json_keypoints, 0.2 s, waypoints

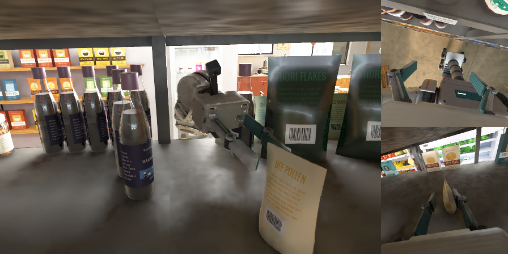R 813 -429 1567, 92 29 -25, 30 -95 0, 46. L 327 218 1437, 0 0 -100, 0 -100 0, 144. Camera 1150 -567 1725, -95 7 -31, 8 100 -2
{"right": {"points": [702.3, -464.0, 1596.4, 803.0, -397.3, 1566.7, 823.2, -460.4, 1567.0]}, "left": {"points": [327.1, 217.6, 1557.4, 327.2, 135.6, 1437.4, 327.2, 299.6, 1437.4]}}

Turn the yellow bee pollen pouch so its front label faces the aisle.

{"right": {"points": [733.9, -459.8, 1586.6, 835.4, -393.0, 1559.6, 855.4, -456.2, 1560.1]}, "left": {"points": [327.4, 218.0, 1557.2, 327.5, 136.0, 1437.2, 327.4, 300.0, 1437.2]}}
